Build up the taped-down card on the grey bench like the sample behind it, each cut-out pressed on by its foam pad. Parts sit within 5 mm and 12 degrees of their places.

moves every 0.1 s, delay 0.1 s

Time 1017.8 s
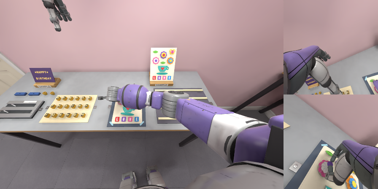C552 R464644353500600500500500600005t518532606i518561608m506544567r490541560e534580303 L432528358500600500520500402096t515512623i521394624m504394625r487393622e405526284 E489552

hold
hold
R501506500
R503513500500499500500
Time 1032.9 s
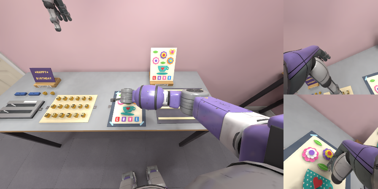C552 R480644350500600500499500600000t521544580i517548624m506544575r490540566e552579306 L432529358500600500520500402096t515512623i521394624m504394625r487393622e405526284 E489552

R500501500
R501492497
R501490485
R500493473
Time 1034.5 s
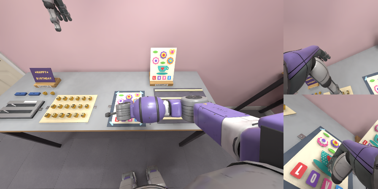C552 R479645329500600500499500600000t521544580i517548624m506544575r490540566e554585301 L432529358500600500520500402096t515512623i521394624m504394625r487393622e405526284 E489552

R500503500
R497494498e498497504
R480493489e481500502
R462496479e464504496
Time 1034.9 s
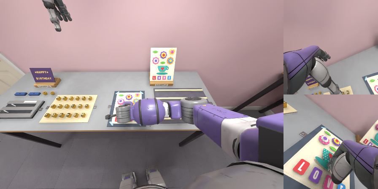C552 R479646328500600500499500600000t521544580i517547624m506544575r490540566e554585300 L432529358500600500520500402096t515512623i521394624m504394625r487393622e404526284 E489552

R459499477
R469501482
R484506491
R496508498
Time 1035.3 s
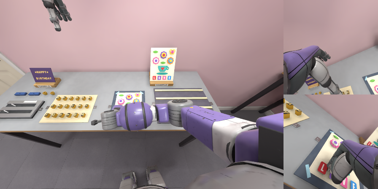C552 R466645320500600500499500600000t521544580i517548624m506544575r490540566e540587298 L432528358500600500520500402096t515512623i521394624m504394625r487393622e405526284 E489552

R500502500
R500494500
R500494500
hold
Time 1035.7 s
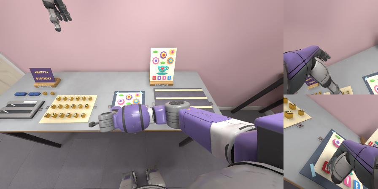C552 R463646319500600500499500600000t521544580i517547624m506544575r490540566e538588297 L432528358500600500520500402096t515512623i521394624m504394625r487393622e404526284 E489552

hold
hold
R514499500
R526498500e526499505
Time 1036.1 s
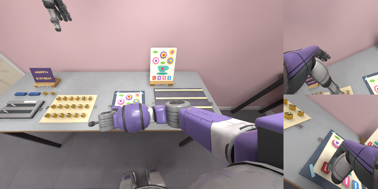C552 R463645319500600500498500600000t521544580i517548624m506544575r490540566e539588297 L432528358500600500520500402096t515512623i521394624m504394625r487393622e405526284 E489552

R527500500e527498505
R520502501
R511506500
R504508500
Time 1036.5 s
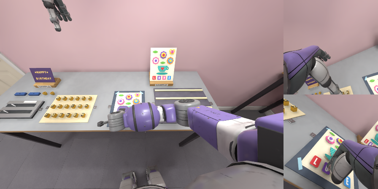C552 R473645319500600500499500600000t521544580i517548624m506544575r490540566e548587299 L432528358500600500520500402096t515512623i521394624m504394625r487393622e404526284 E489552

R500503500
R502494500
R513493500
R525496500
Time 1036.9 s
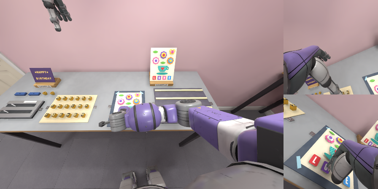C552 R475645319500600500498500600000t521544580i517548624m506544575r490540566e550588298 L432528358500600500520500402096t515512623i521394624m504394625r487393622e405526284 E489552

R527500500
R520502500e519497501
R510506500e509498500
R503508500
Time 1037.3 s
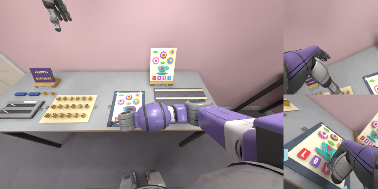C552 R484645319500600500498500600000t521544580i517548624m506544575r490540566e559587298 L432528358500600500520500402096t515512623i521394624m504394625r487393622e404526284 E489552

R501502500
R502494500
R513493501
R525496501
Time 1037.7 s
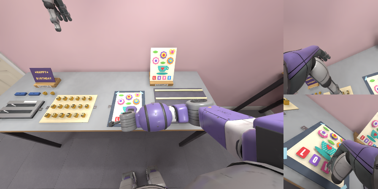C552 R485646319500600500498500600000t521544580i517548624m506544575r490540566e560587298 L432529358500600500520500402096t515512623i521394624m504394625r487393622e405526284 E489552

R527500500
R520502500e519495499
R510506500e509498500
R503508500e502501499
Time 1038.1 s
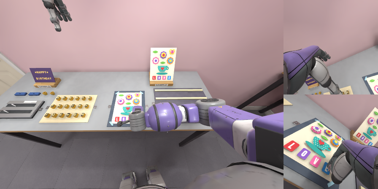C552 R495645319500600500498500600000t521544580i517548624m506544575r490540566e569585298 L432528358500600500520500402096t515512623i521394624m504394625r487393622e404526284 E489552

R501503500e500500499
R500494500e500498501
R500494500e500498502
hold
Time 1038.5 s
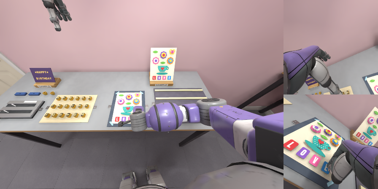C552 R495645319500600500499500600000t521544580i517548624m506544575r490540566e570584298 L432528358500600500520500402096t515512623i521394624m504394625r487393622e405526284 E489552

hold
hold
R503498501
R508495504
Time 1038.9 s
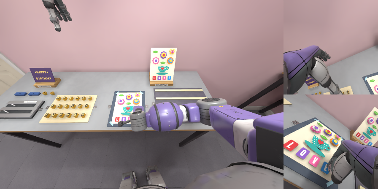C552 R495645319500600500499500600000t521544580i517548624m506544575r490540566e571584298 L432528358500600500520500402096t515512623i521394624m504394625r487393622e405526284 E489552

R515492508
R522489511
R530486514
R536482517e535477500
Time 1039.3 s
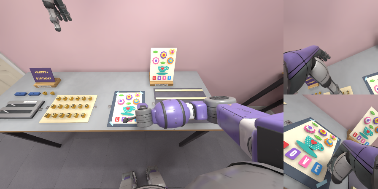C552 R503641323500600500499500600000t521544580i517548624m506544575r490540566e576581298 L432528358500600500520500402096t515512623i521394624m504394625r487393622e405526284 E489552

R538481519e536474499
R538481518e535474495
R539481518e534474492
R538481518e532474491
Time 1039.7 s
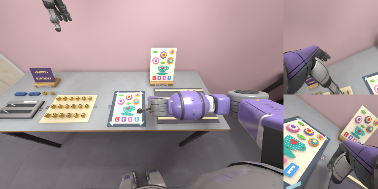C552 R518633330500600500498500600000t521544580i517548624m506544575r490540566e591571297 L432529358500600500520500402096t515512623i521394624m504394625r487393622e405526284 E489552

R532484515e526478491
R525487513500501500500e519482492
R518490510
R512495505
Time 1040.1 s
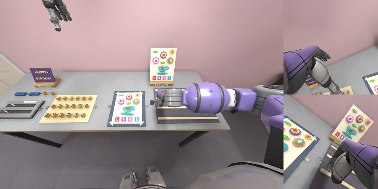C552 R531627337500600500499500600000t521544580i517548624m506544575r490540566e602562294 L432528358500600500520500402096t515512623i521394624m504394625r487393622e404526284 E489552

R506498502
hold
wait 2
Rt500501502i500503501
Rt499498518i499518504m500501511r500499505
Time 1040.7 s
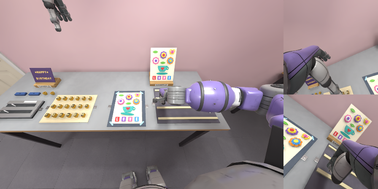C552 R533626338500600500499500600000t521544580i517548624m506544575r490540566e605560292 L432529358500600500520500402096t515512623i521394624m504394625r487393622e405526284 E489552

Rt496481538i500535504m499510531r499502526
Rt495458541i501544501m498539547r498529550
Rt495448525i504539497m498559538r497557549
Rt498465507i504522496m499552518r499558528
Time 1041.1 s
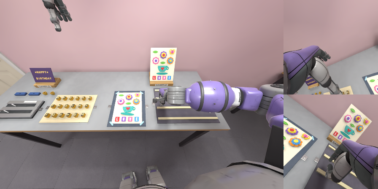C552 R533626338500600500499500600024t518528617i517580629m505554607r489542594e605560292 L432529358500600500520500402096t515512623i521394624m504394625r487393622e405526284 E489552

Rt499481498i503512496r499541505
Rt500492498
Rm500503500r500509499
hold
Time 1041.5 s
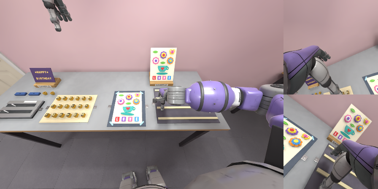C552 R533626338500600500499500600096t515491624i521600626m504605625r487601622e605560292 L432529358500600500520500402096t515512623i521394624m504394625r487393622e405526284 E489552

Rr500502500
hold
hold
hold
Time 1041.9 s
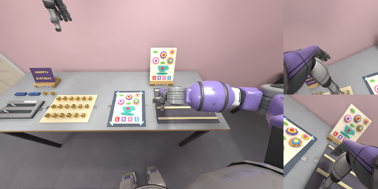C552 R533626338500600500499500600096t516488623i521601626m504607625r487607622e605560292 L432529358500600500520500402096t515512623i521394624m504394625r487393622e405526284 E489552

hold
hold
hold
hold
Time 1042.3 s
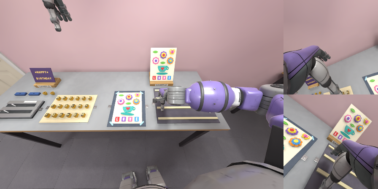C552 R533626338500600500499500600096t516488623i521601626m504607625r487607622e605560292 L432529358500600500520500402096t515512623i521394624m504394625r487393622e405526284 E489552

done
